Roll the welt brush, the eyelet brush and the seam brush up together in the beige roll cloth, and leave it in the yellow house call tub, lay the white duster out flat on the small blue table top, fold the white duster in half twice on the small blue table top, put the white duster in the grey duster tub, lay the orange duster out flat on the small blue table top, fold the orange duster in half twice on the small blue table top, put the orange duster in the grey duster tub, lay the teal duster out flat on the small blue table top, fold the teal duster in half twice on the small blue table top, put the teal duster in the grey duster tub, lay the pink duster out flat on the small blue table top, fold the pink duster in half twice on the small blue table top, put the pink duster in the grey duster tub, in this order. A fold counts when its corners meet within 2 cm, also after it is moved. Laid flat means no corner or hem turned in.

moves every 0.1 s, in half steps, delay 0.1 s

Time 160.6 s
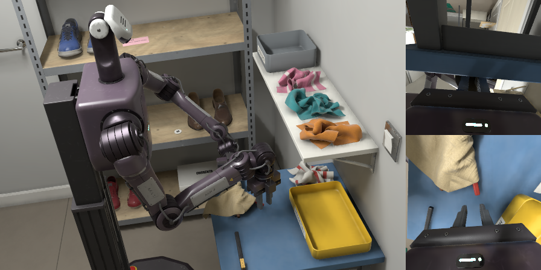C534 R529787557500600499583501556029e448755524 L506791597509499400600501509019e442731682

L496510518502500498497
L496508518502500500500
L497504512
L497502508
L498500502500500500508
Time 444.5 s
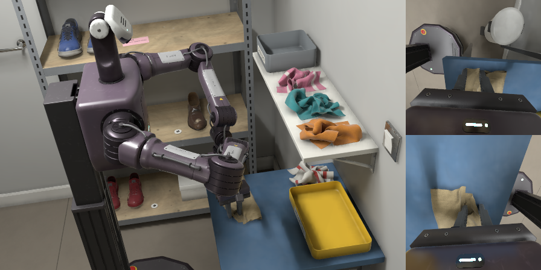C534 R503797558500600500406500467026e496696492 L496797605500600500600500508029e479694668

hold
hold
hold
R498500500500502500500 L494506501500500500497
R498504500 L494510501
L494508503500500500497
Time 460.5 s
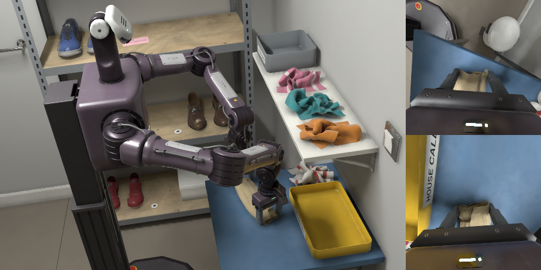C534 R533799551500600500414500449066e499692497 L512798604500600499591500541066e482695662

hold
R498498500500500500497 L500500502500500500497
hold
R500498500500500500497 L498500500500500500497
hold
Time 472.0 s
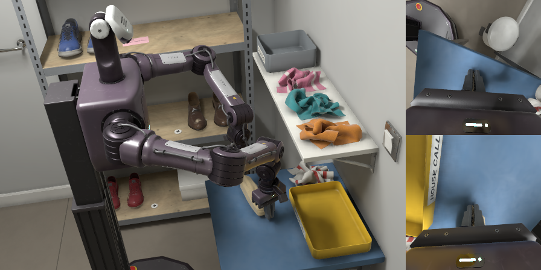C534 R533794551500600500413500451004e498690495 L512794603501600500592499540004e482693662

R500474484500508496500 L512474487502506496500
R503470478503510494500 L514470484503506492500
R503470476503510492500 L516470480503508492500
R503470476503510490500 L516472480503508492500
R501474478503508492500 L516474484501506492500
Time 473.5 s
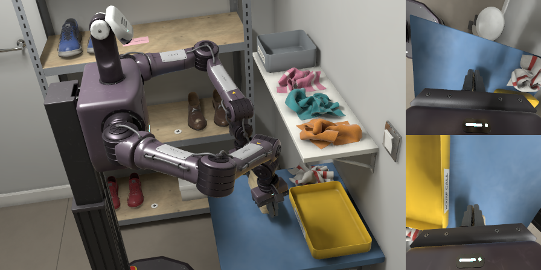C534 R536782538512599504407513465004e490684478 L521782592514599503595486529004e486686653

R519482444505508491500 L530484447500508484500
R521484442505508489500 L535484446500508482500
R524484448505508489500 L538484450500508482500
R524488454505508489500 L537488456500508482500
R527490461505506489500 L540490465500508482500
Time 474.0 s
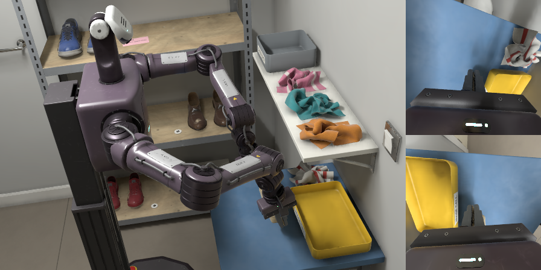C534 R543779523522597508407524473004e481683466 L532779578530595502593470521004e489685641

R530492469505506489500 L542492471500506482500
R537492474505508489500 L547492475500506482500
R543492475503506488500 L551494478500508480500
R545494481503506488500 L554494482500506482500
R544494487505504489500e507496507 L552494488500506484500
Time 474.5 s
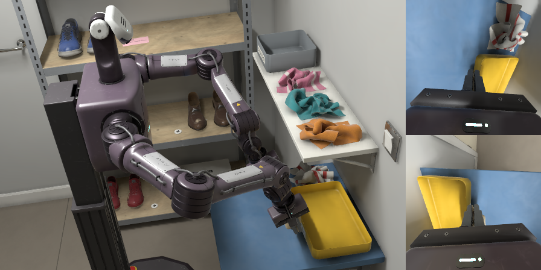C534 R554777515533594511408534479004e477684463 L546777570545589501588455516004e490685633

R543494495503502490500e513498512 L547496497498504486500
R540496503503502492500 L542498503497502488500
R536502506503502492500 L541500507499502488500e499504488
R538504506503500492500 L539504507499502490500e500504486
R536508504503500494500 L538506504499502492500
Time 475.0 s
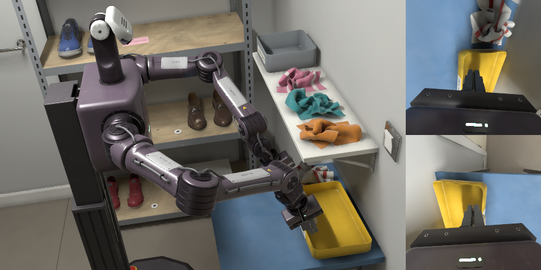C534 R566778515540591513411542482004e481685466 L559778570555583499583445514004e490686631

R534510506501500494500 L534510504501502494500
R532510506501500494500 L530512506500502496500
R528510505 L526512505
R524514505500500498500 L524516505498500498500
R522518505500500498500 L522518505
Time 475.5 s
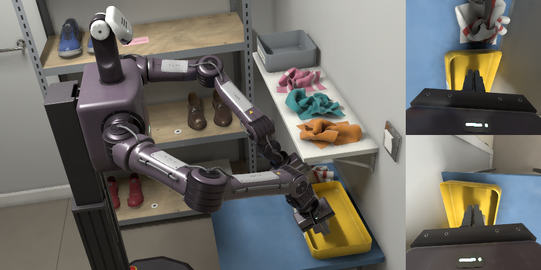C534 R575782516543589514412545482004e485688471 L568782571558582498581443513004e489690628

R520520504500500496500 L518520504
R516520502 L516522504
R512520503 L510522503
R508520503 L505520505
R504522502 L504520504
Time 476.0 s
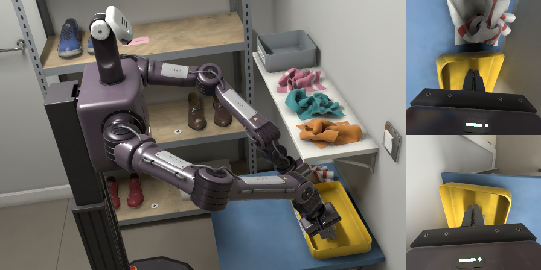C534 R579789516544589514413546482004e488692476 L573788572558581498581443513004e488696624

R502520502 L502520502
R502520502 L502520500
R502518502 L502518500
R500514502 L500512502
R498508504 L496508504
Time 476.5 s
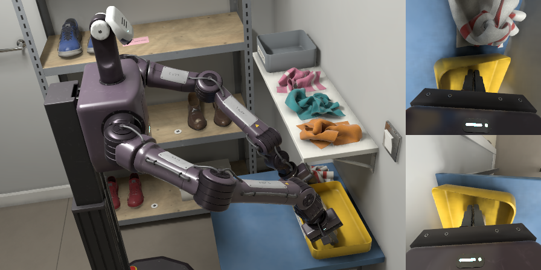C534 R581794517544589514413546482004e490695479 L574794571558581498581443513004e487700620

L496504504
hold
hold
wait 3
R498496502 L496496504
hold
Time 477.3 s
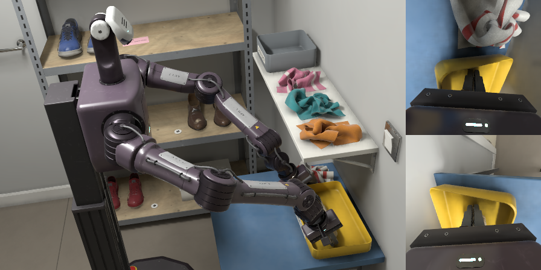C534 R581795517544589514413546482004e490695479 L574795572558581498581443513004e487701620

hold
hold
R498498502500500500510 L498496502500500500510
R496496502500500500503 L498496502500500500503
R496496502500500500505 L496498502500500500505
L496498504
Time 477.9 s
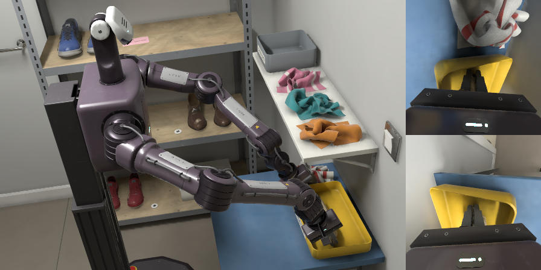C534 R581795517544589514413546482013e490695479 L574795572558582498581443513007e487701620

L498496504500500500504
hold
R496496502500502500510 L496496502500498500504
L496496502
R498496500500500500504 L496496502500500500504
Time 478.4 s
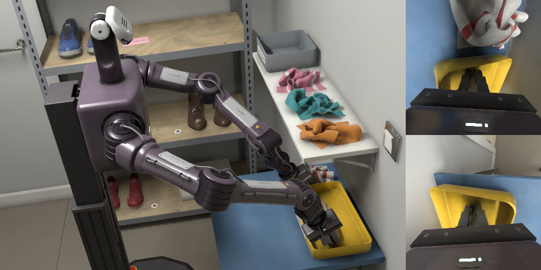C534 R580794517544589514413546483015e490695479 L574794572558582499581443513015e487701620

hold
R496496502 L498496504
R496494502 L496494504
R494490499500500498503 L492490503500500500503
R490484497 L489484505
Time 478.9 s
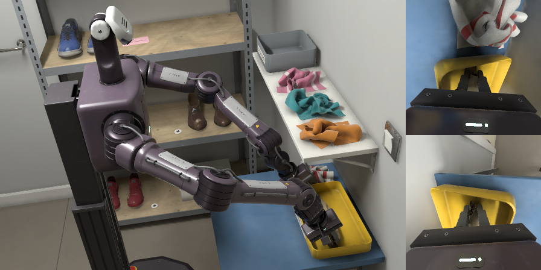C534 R580794517544589514413546483022e489695478 L574794572558582498581443513022e487700621

R486480496e500486496 L485478504
R484476496e499484494 L483476504e502492518
R482472498 L481474506
R480474496 L479474506
R476470495500500502504 L477468505500500500503
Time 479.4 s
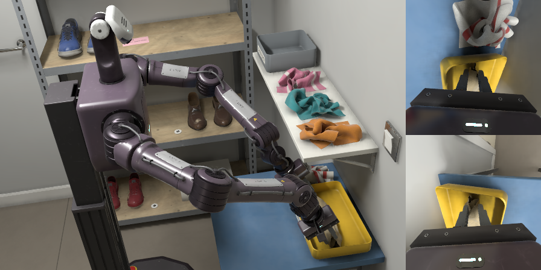C534 R576788515544588515413546483022e486690473 L570787573558582498581443513022e488695627

R470464494 L469464506500500502500
R464460496498500502505 L463460506500500502505
R460458497 L459460505500500504500
R466464496 L465466506500500504506
R474474497500500502500 L475474505
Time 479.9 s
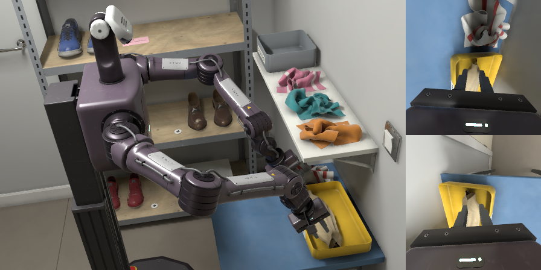C534 R568778514543589514412545483027e480685465 L561777574556583498582445513028e489689636

R484484498 L484486502500500502500
L492494503
hold
hold
hold
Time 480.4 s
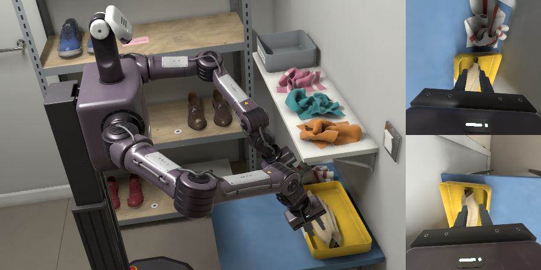C534 R566776513542590513412544483027e479685464 L559776574555584498583446513028e489688637

R493498505500498500500 L495498505502504500500
R491496509498496500500 L495498509506508501500e502488496
R486496514496494502500 L492498515510514501500e502484500
R482494518494492501500 L488498519512518499500
R477494521494488501500 L487498525516522500500
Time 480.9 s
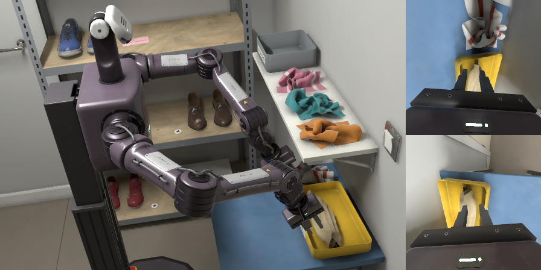C534 R564775516541590513413543477027e479684465 L558776577554584499584446501028e489684639

R475496525492486501500 L485498526520526502500
R477494525492488501500 L485498528520528502500
R475494525492488503500 L487498529520528500500
R475494525492486503500 L486500531520528500500
R475496525494486503500 L489498529520528502500
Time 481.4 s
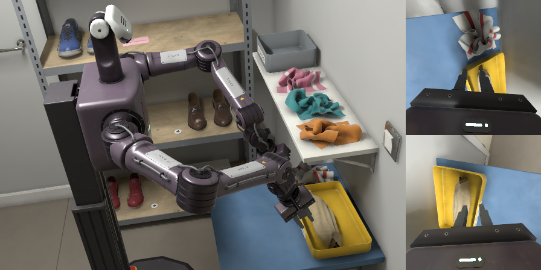C534 R557774522538592511416539463027e480683466 L554776584553585501581449469028e489679642

R475496525494486501500 L489498529520528502500
R475496525492486501500 L489498529520528502500
R475496523492486503500 L489498529518528502500
R473496525493486505500 L491498529518528502500e498480504
R473498527493488505500e516490518 L493502529518528502500e498480498
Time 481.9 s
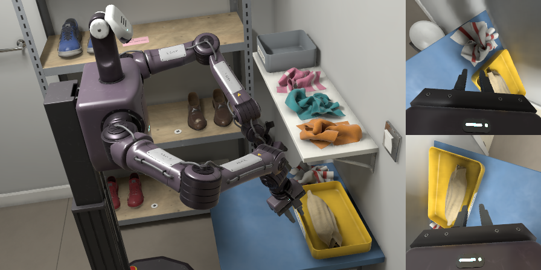C534 R551774529534594510421534450027e483682468 L552776592552586502569460440028e488674646

R473500525493486505500 L496502530520528502500e498488502
R475498525493486505500 L498504530518528502500e499500510
R473500525493486505500 L500508530518528502500e498512518
R473500525493486507500 L502510530518528502500e498518520
R473500525493486507500 L502512530518528504500e498520520
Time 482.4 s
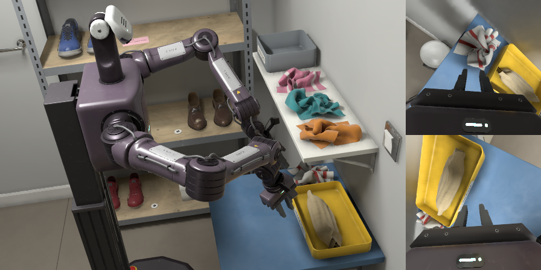C534 R544774535527596508426526437027e486680473 L552778600550586504550474417028e487673649

R473500525493486507500 L502512530518528504500e498518518
R471500525493486509500 L502514530518528502500e496520520
R471500525493486509500 L504516531518528502500e496522518
R473500525493486509500 L506516531518528502500e499520512
R475500523493488507500 L507514529516526502500e499514508
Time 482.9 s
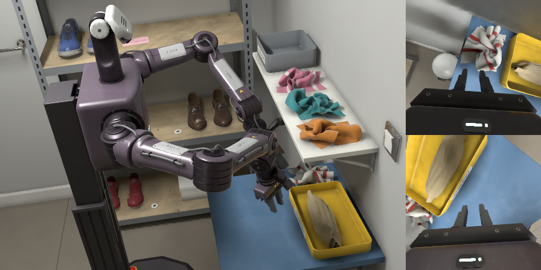C534 R537775542518598505434516426027e491678479 L554782608549587505526491404028e486678655

R478500520493490507500 L505512525514524502500e499514508
R482498514495492505500 L502510518510518501500e501516506
R489498509498494504500 L501506512506510501500e499516506
R491498505
L498498500500502500500
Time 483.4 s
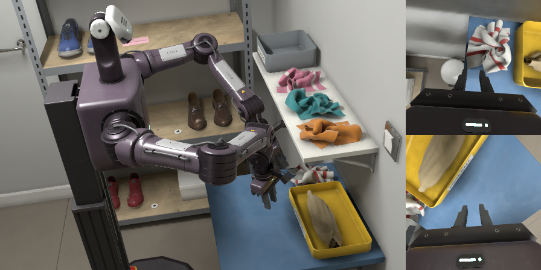C534 R533775545514599502439510422027e493678483 L555785612548587506512500401028e485680657

hold
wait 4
L498500500
hold
L498498500
hold
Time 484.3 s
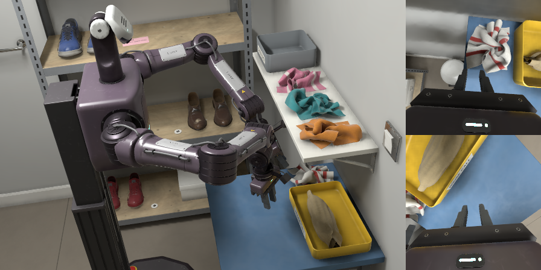C534 R533775545514599502439510422027e493678483 L555785612548587505512499401028e485680657

hold
L506508503500498498500
L516520504500496496500
L520528504498496496500
L522530505498496496503
L518526504
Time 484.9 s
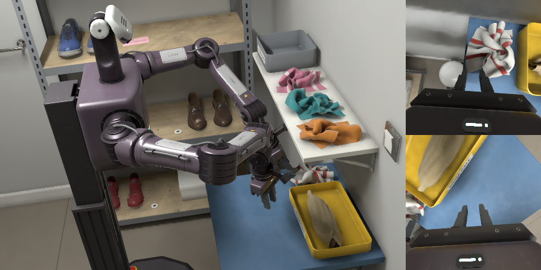C534 R533775545514599502439510422027e493678483 L560791612550586506515499401028e486685654

L512520503
L508516503e498530498
L506514503e498530498
L504510502
L502506500
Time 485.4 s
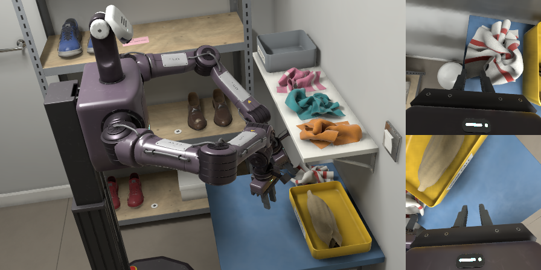C534 R533775545514599502439510422027e493678483 L563796613551586506515499401031e486691653

hold
R498500500
L498498502500500500497
hold
hold
hold
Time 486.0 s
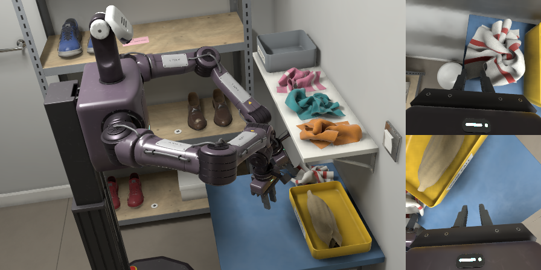C534 R533775545514599502439510422027e493678483 L563796613551586506515499401028e486691653

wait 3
L500502500498500498503
L500504500498500498503
L500502502500500500503
L500502502500500500503
L500504502500500500503
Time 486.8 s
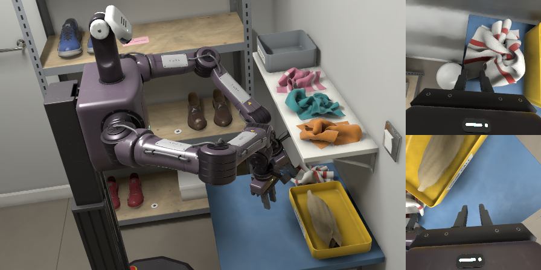C534 R533775545514599502439510422027e493678483 L564797613551586506515498401031e486692653

L498502502500500500492
hold
L498504500
hold
L496504500498500500496
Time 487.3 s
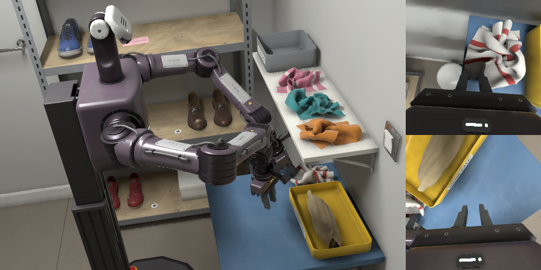C534 R533775545514599502439510422027e493678483 L564797613551585507515498401023e486692653

hold
hold
hold
L496504500500500500493
hold
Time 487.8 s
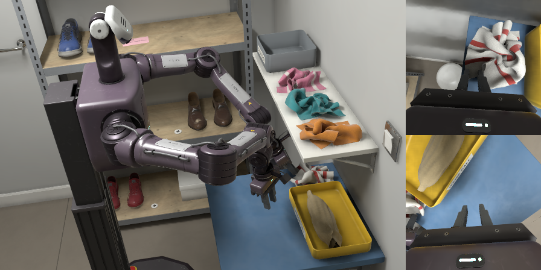C534 R533775545514599502439510422027e493678483 L564797613552585507515498401013e486692653

hold
hold
L498504498498502502494
L498504498498502502494
L496504500500500502495
hold
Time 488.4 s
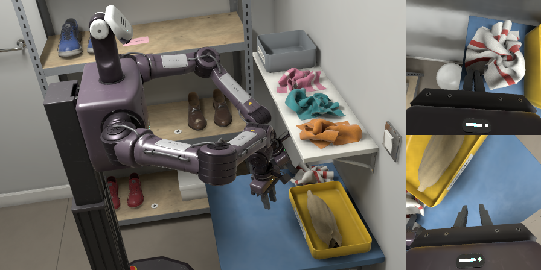C534 R533775545514599502439510422027e493678483 L564797613552585506515498401003e486692653

L496504500500500500500
hold
hold
hold
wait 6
L490500499
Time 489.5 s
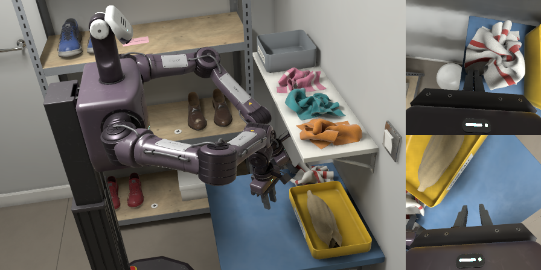C534 R533775545514599502439510422027e493678483 L564797613552585506515498401002e486692653

L484492498
L478486499500502502500
L474482499
L466486498500500502500
L460492495500500504500
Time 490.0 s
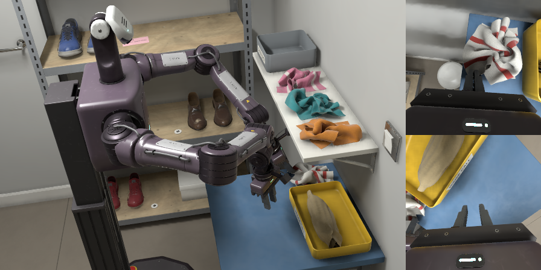C534 R533775545514599502439510422027e493678483 L559794613551586506514498401002e485689656

L453496492497500506500
L445498491499500506500
L436498492499500508500
L429498490499500510500e497490510
L425498489499500510500
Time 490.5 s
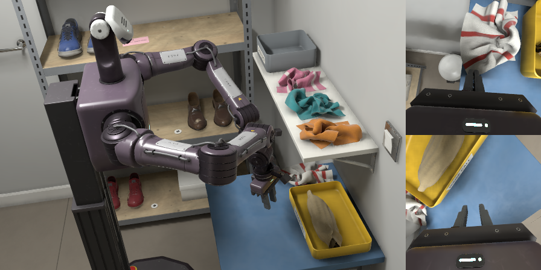C534 R533775545514599502439510422027e493678483 L544794610546589505515498401002e483687661

L423498487499500510500
L423498487499500512500
L427498489499500512500
L431500488499500510500
L435500488499500508500
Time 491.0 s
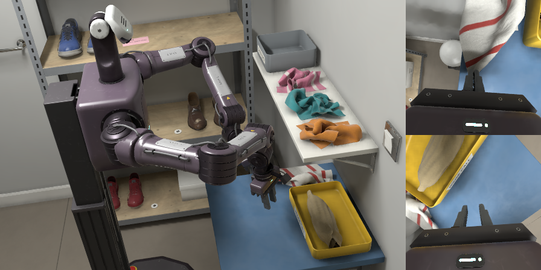C534 R533775545514599502439510422027e493678483 L524793607536593504515498401002e482687664

L443500491499500508500
L454498495499500508500
L466498494
L478500495500500502500e503498494
L488500497500500502500
